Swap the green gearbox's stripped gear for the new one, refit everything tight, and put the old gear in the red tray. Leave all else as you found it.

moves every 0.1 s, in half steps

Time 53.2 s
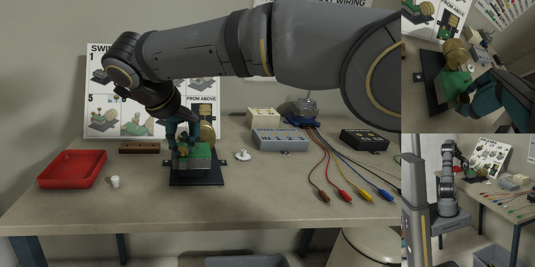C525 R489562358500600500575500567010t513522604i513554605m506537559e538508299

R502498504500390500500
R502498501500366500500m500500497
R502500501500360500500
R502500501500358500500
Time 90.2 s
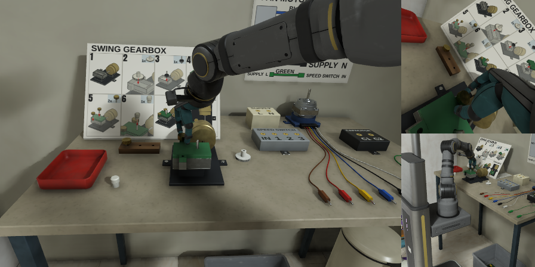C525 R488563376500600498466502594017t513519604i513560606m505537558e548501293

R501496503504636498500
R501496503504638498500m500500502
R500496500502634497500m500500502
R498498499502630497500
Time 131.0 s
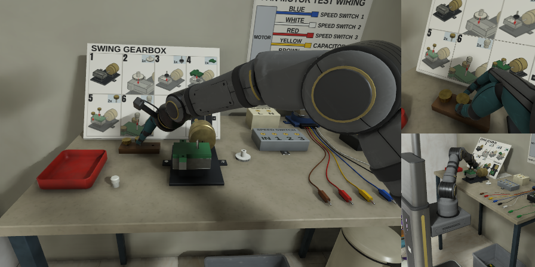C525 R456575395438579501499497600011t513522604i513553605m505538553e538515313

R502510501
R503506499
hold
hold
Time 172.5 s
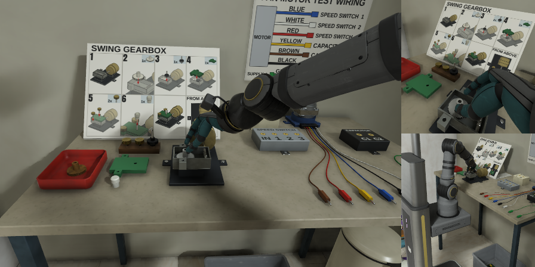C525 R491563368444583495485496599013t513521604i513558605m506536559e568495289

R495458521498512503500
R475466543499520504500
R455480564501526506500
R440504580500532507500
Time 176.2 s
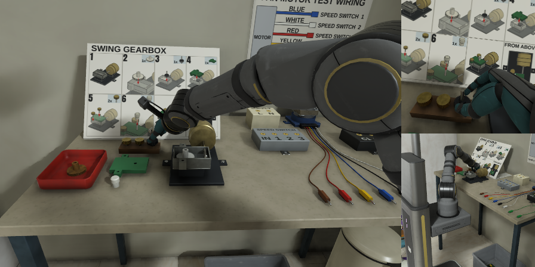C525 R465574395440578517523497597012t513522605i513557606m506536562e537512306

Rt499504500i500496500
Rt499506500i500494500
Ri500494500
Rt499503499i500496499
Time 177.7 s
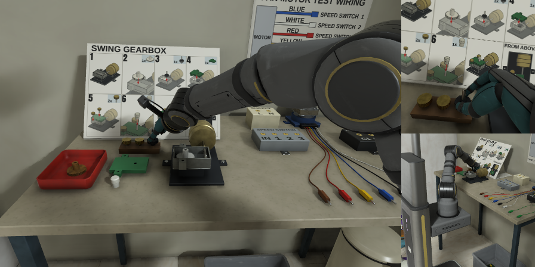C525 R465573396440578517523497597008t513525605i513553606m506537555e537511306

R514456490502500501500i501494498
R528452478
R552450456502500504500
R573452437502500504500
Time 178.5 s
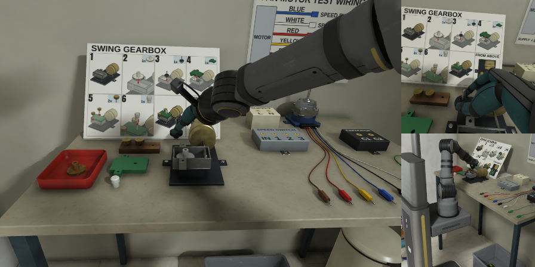C525 R486559378437575520523494597008t513525605i513553605m506538554e558496288

R578508433499500504500t501513496i502488496
R559510451t501514496i502487496m500500499
R534506472
R515504489500500500500
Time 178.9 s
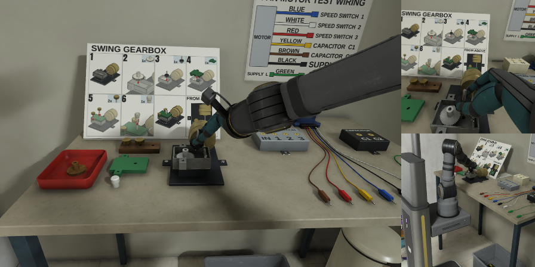C525 R497560368435573520523495597008t512525605i513553605m506538553e575494285

Rt501510497i501491497
R502500501t501506498i501494498
Rm500500501
R502498501498500499500
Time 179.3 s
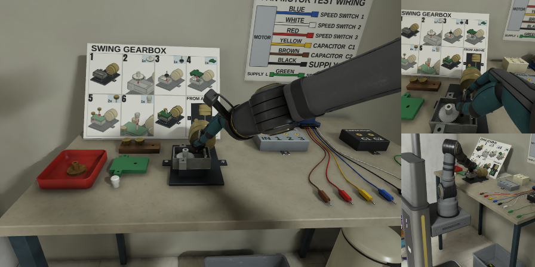C525 R497560367435573520524495597008t512525604i513553605m506538553e576494285

R501502503492500494500
R498506503486500488500
R496508502488500489500
R494510501491500492500
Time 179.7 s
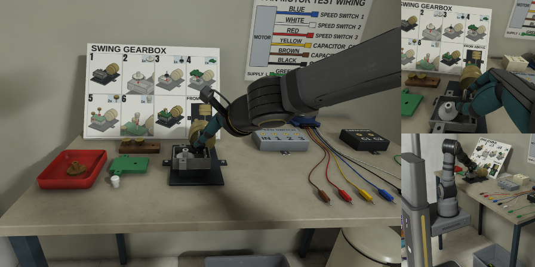C525 R497561367439578515524499597008t513525604i513553605m506538554e574494286

R499512502
R502512501
R502512501
R502512501
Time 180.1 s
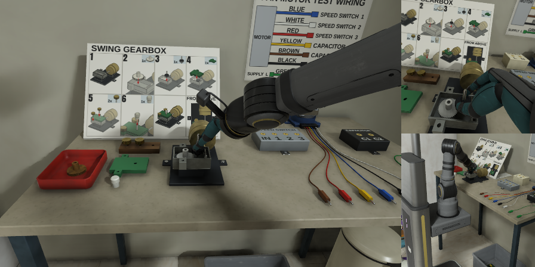C525 R497563367440579514524501597008t513525604i513553605m506538554e572494286

R502512501
R502512501
R502512501
R502512501
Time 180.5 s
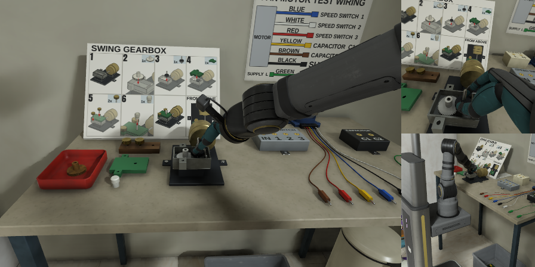C525 R497566367440579514524500597008t513525604i513553605m506538554e570494286

R502508501
hold
hold
hold
Rt500503499i500497499m500500502
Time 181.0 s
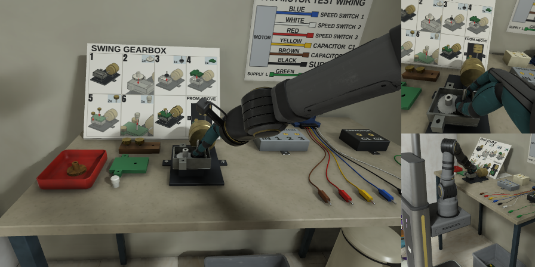C525 R497567367440579514524501597008t513525604i513553605m506538554e570494286

Rt500492501i500509501m499501503
R502498501t500479501i500522501m499500504
Rt500474500i500526500m500499507
Ri500521499m500498504
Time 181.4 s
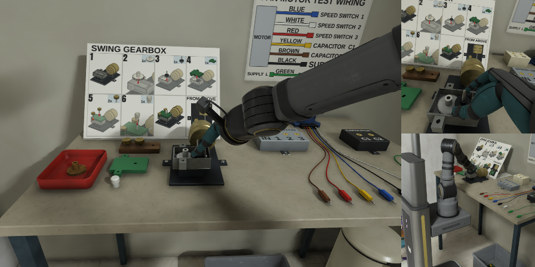C525 R497566367440579514524500597024t515513605i513563606m505537560e570494286

Rt498479498i500522498m500499504
Rt498489498i500523497
Rt499497499i499525496
Rt500501501i500527496
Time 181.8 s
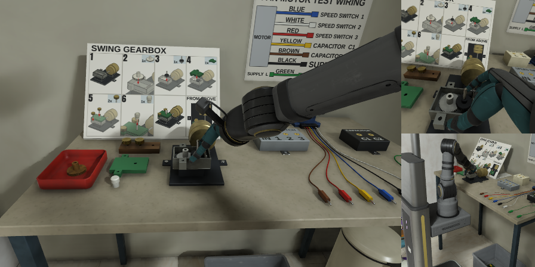C525 R497566366440579514523500597042t513497604i513567606m505536562e570494286

Rt500502501i500529495
Ri500531494
Ri500533492
Ri500535491
Ri501536489
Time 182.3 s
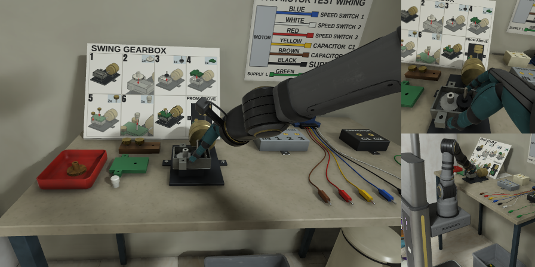C525 R496566366440579514523500597041t513499605i513569606m505536562e570494286

Ri501538488
R504502515i501540487
Ri502541486
R504500515i502541485
R507496517i502541484
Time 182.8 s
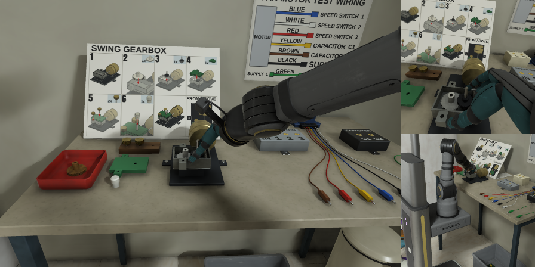C525 R496566365440579514523501597043t513499605i512572607m505536562e571494286

R510490517i502536487
R511476498i499486506
R517466497i500478509
R506464499500496500500i499477508
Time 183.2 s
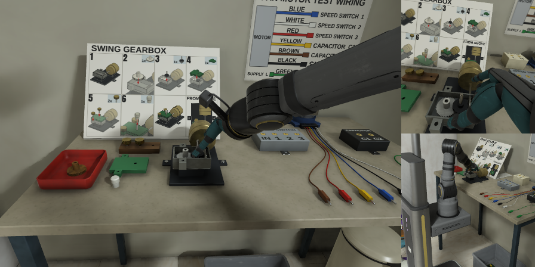C525 R498563367440579514524500597052t513499605i513591603m505536562e574494286

R483466503502492501500i500489502
R451482507502488501500i500497500
R419504512502484501500i500502499
R396526516503480499500i500503498
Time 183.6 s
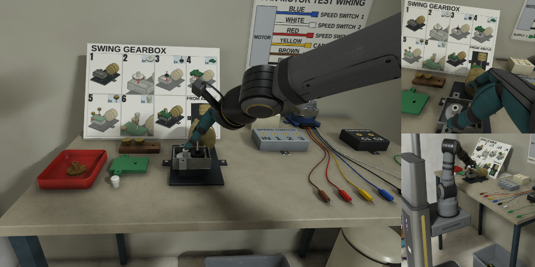C525 R491559368439579511518500598045t513499605i513576607m505536562e569494286

R385540518504476501500i500503498
R389552520504476501500i500503498
R396558520503478502500i500503498
R411556516503480502500i500504498
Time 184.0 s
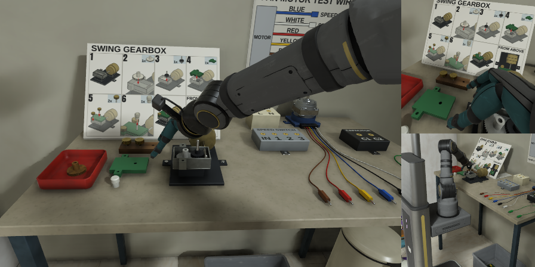C525 R471568371439579504503498600045t513499605i513576607m505536562e550499291

R430546513502484501500i500504498
R457530509502490501500i500504498
Ri500503498
R496504502i500503498
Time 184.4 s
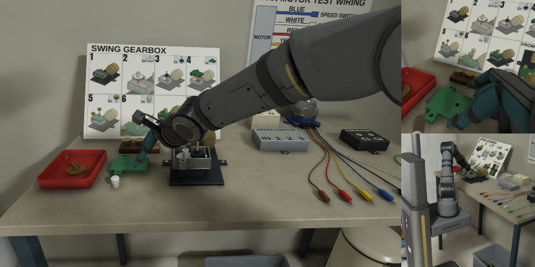C525 R462574372439579500496497600045t513499605i513576607m505536562e543504296

Ri500503498
Ri500504498
Ri500504498
Ri500504498
Ri500504498
R497504501500498500500i500503498
R490514500i500503498
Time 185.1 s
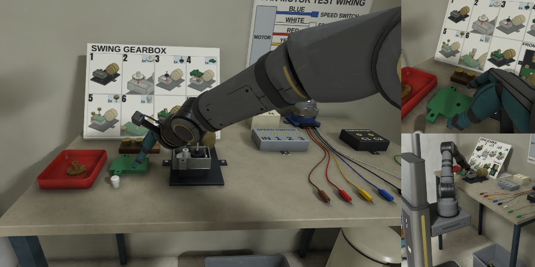C525 R461575372438579500495496600045t513499605i513576607m505536562e543504296

R483522500i500503498
R480526501i500504498
R480524501i500504498
R482522502i500504498
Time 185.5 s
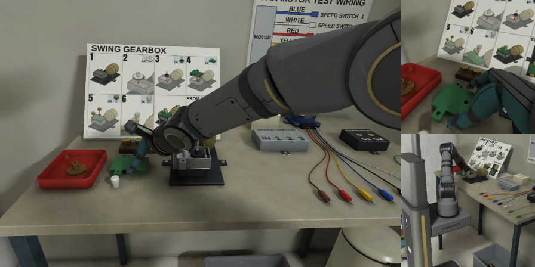C525 R457579372438579500495496600045t513499605i513576607m505536562e539507297

R487518501i500504498
Ri500503498
Ri500503498
Ri500503498
Ri500504498
Ri500504498
Ri500504498
Ri500504498
Ri500504498
Rt500504500i500505498
Ri500504498
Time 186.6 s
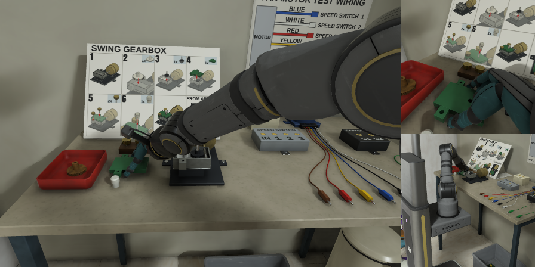C525 R456581372438579500495496600044t513500605i513577607m505536562e536508297

Rt500504500i500504498
Rt500504500i500503498
Ri500504498
Rt500503500i500504498
Rt500503500i500508498
Rt500503500
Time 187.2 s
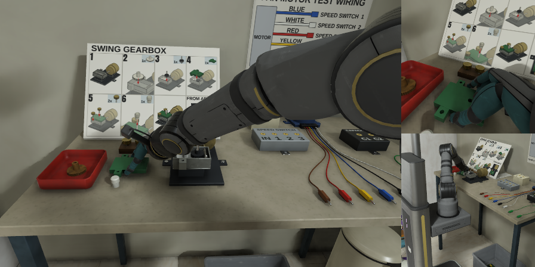C525 R456581372438579500495496600039t513506605i513578607m505536562e536508297

Rt500503500
Rt500503500
Rt500503500
hold
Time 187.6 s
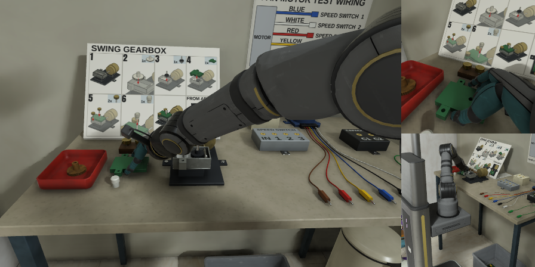C525 R456581372438579500495496600038t513509605i513583606m505536562e536508297

Rt500502500
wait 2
Rt500501500
Rt500498500i500501500
Rt500503500i500496501m500500499
Rt500501500i500498500m500501500
Ri500498500
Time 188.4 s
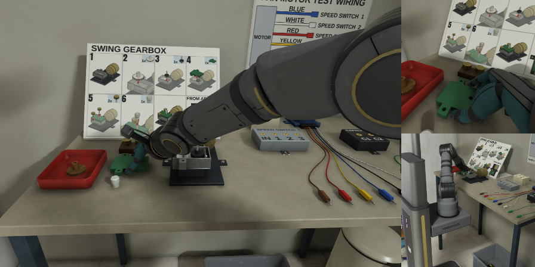C525 R456581372438579500495496600035t513511605i513581606m505536562e536508297

Rt500502500i500499499m500500501
Ri500498499
Ri500497500
Rt500498500i500498500
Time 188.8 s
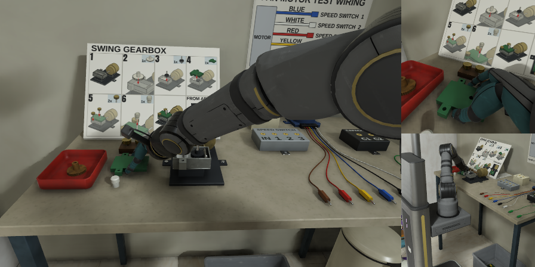C525 R456581372438579500495496600033t513512605i513579605m505537563e536508297

Rt500504500i500495501m500500499
Rt500511498i500488501m500500497
Rt501516497i501484500
Rm500500497
R502496501t501516497i501484500m500500497
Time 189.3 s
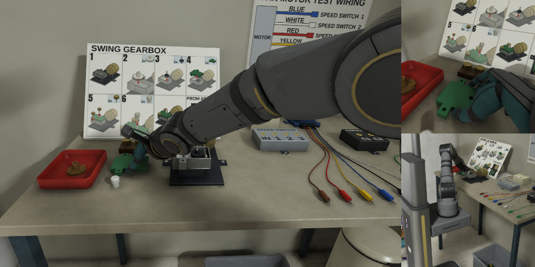C525 R456581372438579500495496600031t513513604i513576606m505537560e536509297

R502488501
R504476501m500500497
R510464500
R523450499
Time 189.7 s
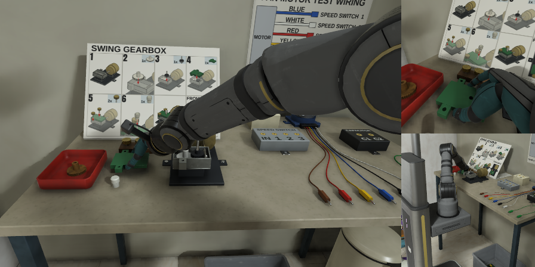C525 R456579372438579500495496600031t513514604i513577606m505537557e538507297

R539434496m500500498
R561424493
R577424490
R591432488m500501498
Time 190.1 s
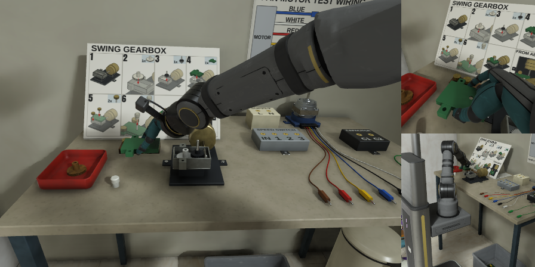C525 R465566371438579500495496600031t513514604i513577606m505537555e550500295

R600444486
R604456487
R604470487
R594484487
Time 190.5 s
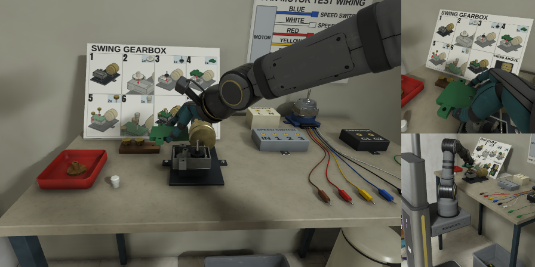C525 R481558369438579500495496600031t513514604i513577606m505538553e565495289

R575498491
R551506494
R527506499
hold
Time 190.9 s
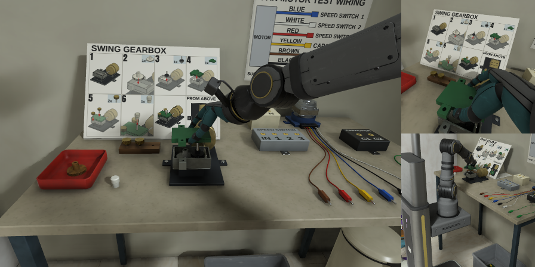C525 R493557367438579500495496600031t513514604i513577606m505538553e571494284

hold
hold
R502500501
R502502497499502502500
R502504494
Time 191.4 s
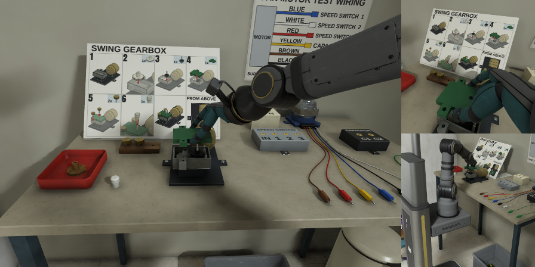C525 R494557367438579500495496600031t513514604i513577606m505538553e571494284

R503506492499504502500
R503510495
R503512499
R502510501
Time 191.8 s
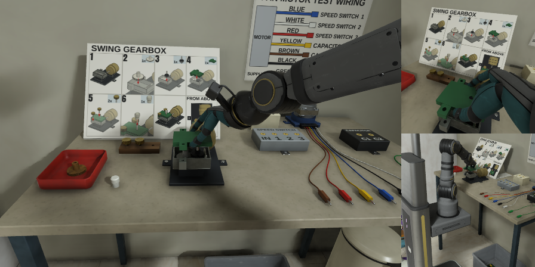C525 R494559366438578501497497600031t513514604i513577606m505538553e571494283

R502510501
R502510501
R502512501499500502500
R502512501494500501500
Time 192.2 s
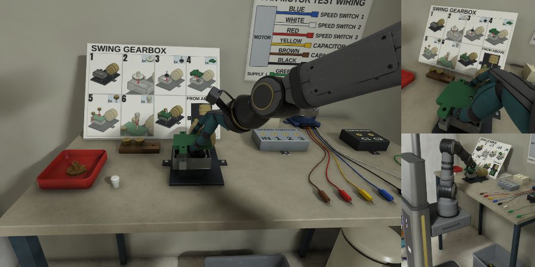C525 R494561366438578501497497600031t513514604i513577606m505538553e571494284

R502512501493500500500
R501512503491500499500
R501512503491500499500
R502510501493500500500
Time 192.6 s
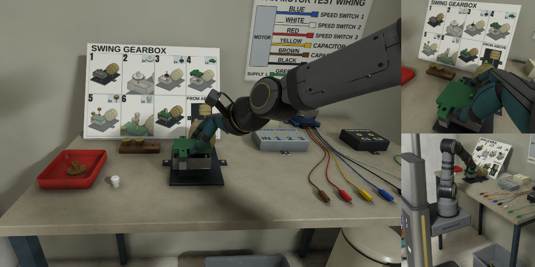C525 R494563366438578497497502600031t513514604i513577606m505538553e570494286

R502510501494500501500
R502508501
R502506501
R502504501
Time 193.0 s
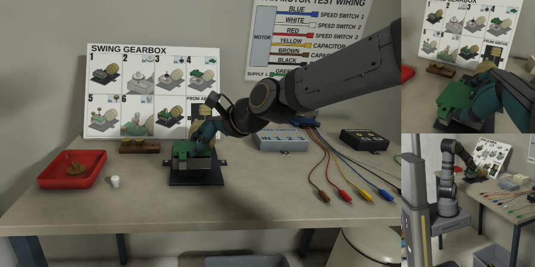C525 R494565366438578495497504600031t513514604i513577606m505538553e569494286

R501502503
R502500504503500499500t502515498i500484500
R502500504
R502502501507500500500
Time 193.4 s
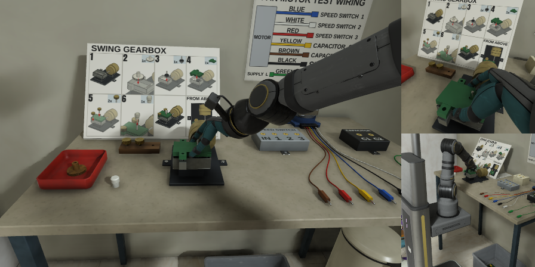C525 R494565366438578495497504600031t513513604i513577606m505538553e569494286

R501504498509500501500
R501504498509500501500
R501504498507500500500
R503504499504500501500
